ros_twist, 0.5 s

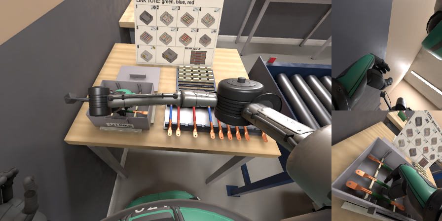R 472 85 22, 4 -2 -100, 96 -29 4, 6, tips 15 31 125, 16 61 126, 7 43 66, -9 41 59, -21 38 55. L 205 245 193, 65 -45 61, -16 -87 -46, 21, tips 15 -29 124, 21 -64 126, 4 -65 125, -12 -65 122, -28 -67 110. Base. Head -10 49. Camera 114 -13 481, 58 -11 -81, -17 -99 1

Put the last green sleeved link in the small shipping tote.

right_twist: {linear: {x: -0.002, y: -0.004, z: 0.052}, angular: {x: 0.00, y: 0.00, z: 0.01}}
right_gripper: {position: 0.005}
right_thumb: {thumb_x: 0.000, thumb_y: 0.000, thumb_z: 0.000}
right_index: {index_x: -0.001, index_y: -0.002, index_z: -0.001}
right_middle: {middle_x: -0.002, middle_y: 0.002, middle_z: 0.011}
right_ring: {ring_x: -0.002, ring_y: -0.001, ring_z: 0.005}
right_little: {little_x: 0.000, little_y: 0.000, little_z: 0.003}
left_twist: {linear: {x: 0.000, y: 0.000, z: 0.000}, angular: {x: 0.00, y: 0.00, z: 0.00}}
left_gripper: {position: 0.021}
left_thumb: {thumb_x: 0.000, thumb_y: 0.000, thumb_z: 0.000}
left_index: {index_x: 0.000, index_y: 0.000, index_z: 0.000}
left_middle: {middle_x: 0.000, middle_y: 0.000, middle_z: 0.000}
left_ring: {ring_x: 0.000, ring_y: 0.000, ring_z: 0.000}
left_little: {little_x: 0.000, little_y: 0.000, little_z: 0.000}
cmd_vel: {linear: {x: 0.000, y: 0.000}, angular: {z: 0.000}}
head: {pan: 0.00, tilt: 0.00}
